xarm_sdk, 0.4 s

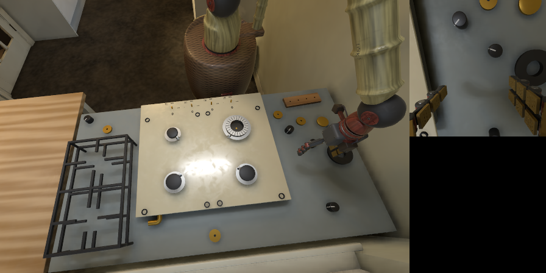R 620 234 94, 0 -1 -100, 13 99 -2, 113. Base. Camera 781 -193 747, -42 5 -91, 18 98 -4
arm.set_servo_cartesian([619.7, 233.5, 94.5, -179.1, -0.1, 172.7])
arm.set_gripper_position(726)
base.move(0.0, 0.0, 0.0)

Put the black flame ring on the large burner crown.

arm.set_servo_cartesian([619.1, 336.1, 70.9, -179.7, 0.0, 176.4])
base.move(0.1, 0.0, 0.0)
